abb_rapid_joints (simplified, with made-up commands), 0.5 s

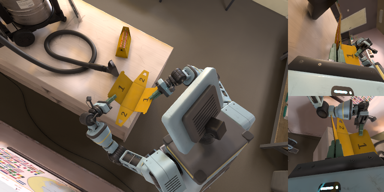R joints 89 32 -57 117 -85 58 -65, 419 38 152, -4 87 -50, 66 40 64, 2. L joints 57 20 9 95 -89 94 2, 553 224 122, 27 -94 -23, -56 -34 75, 2. Torso joints 429. Base. Camera 221 389 1129, 22 -30 -93, -55 -82 14
T_ROB_R: MoveAbsJ [89.1,31.8,-56.9,116.9,-84.7,58.0,-65.0], v10, fine, tool0;
T_ROB_R: g_MoveTo 2.1;
T_ROB_L: MoveAbsJ [57.0,20.0,9.5,95.2,-89.5,93.8,1.6], v10, fine, tool0;
T_ROB_L: g_MoveTo 2.1;
Set_torso [428.6];
Set_base [0.0,0.0,0.0];

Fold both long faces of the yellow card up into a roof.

T_ROB_R: MoveAbsJ [93.4,27.4,-59.9,102.3,-78.5,67.0,-56.0], v150, fine, tool0;
T_ROB_R: g_MoveTo 0.0;
T_ROB_L: MoveAbsJ [60.5,17.1,2.9,88.5,-94.2,93.5,-18.1], v150, fine, tool0;
T_ROB_L: g_MoveTo 0.0;
Set_base [0.1,0.0,0.0];
